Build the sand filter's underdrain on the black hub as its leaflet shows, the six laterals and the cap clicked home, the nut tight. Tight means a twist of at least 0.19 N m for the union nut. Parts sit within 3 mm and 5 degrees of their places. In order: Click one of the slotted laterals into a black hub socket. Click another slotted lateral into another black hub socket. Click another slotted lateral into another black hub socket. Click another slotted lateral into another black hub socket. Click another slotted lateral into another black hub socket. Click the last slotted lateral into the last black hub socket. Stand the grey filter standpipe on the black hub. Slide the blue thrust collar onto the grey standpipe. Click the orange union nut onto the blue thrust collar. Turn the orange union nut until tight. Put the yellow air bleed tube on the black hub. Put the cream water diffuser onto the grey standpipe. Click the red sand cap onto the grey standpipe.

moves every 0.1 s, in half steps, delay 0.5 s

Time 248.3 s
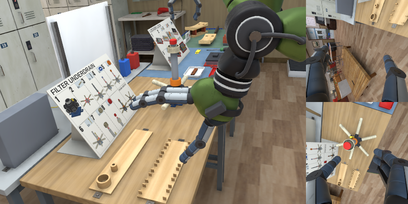C527 R530547533491599514600509500079t500451646i512548646m488548647e584545464 L499570356419556518554583488126t500575645i512426647m488426647e619530331

hold
hold
hold
hold
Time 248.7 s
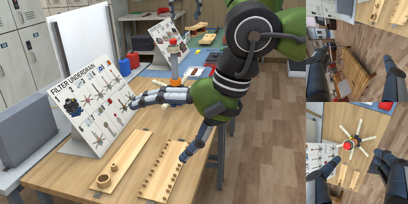C527 R531547533491598515600509500079t500451646i512548646m488548647e584545463 L499570356419556518555583488126t500575645i512426647m488426647e619530331

hold
hold
hold
hold
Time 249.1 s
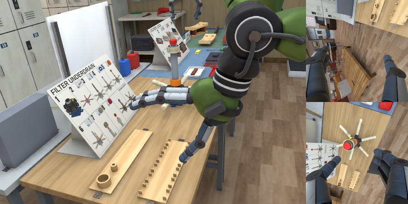C527 R531547533491598515600509500079t500451646i512548646m488548647e584545463 L499570356419556518555583488126t500575645i512426647m488426647e619530331

hold
